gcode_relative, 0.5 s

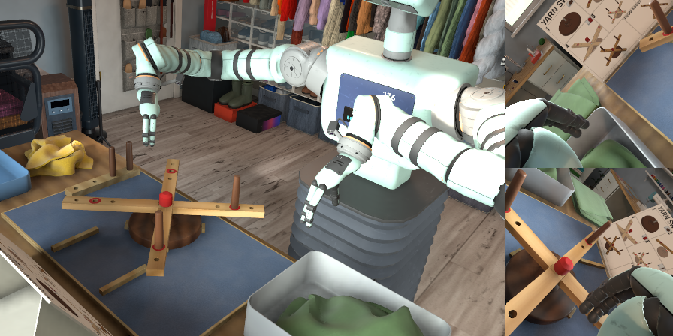R 416 -413 182, 0 1 -100, 69 73 1, 36, tips 13 15 105, 18 64 106, 4 64 106. L 394 76 205, 0 -1 -100, -100 1 0, 81, tips 13 10 103, 18 -89 104, 3 -90 105. Base. Camera 1075 446 678, -69 -56 -46, -66 74 9

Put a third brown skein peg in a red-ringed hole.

T1 G91 G1 X22.5 Y-104.2 Z-30.6 A-0.3 B0.0 C-6.0 S36.4
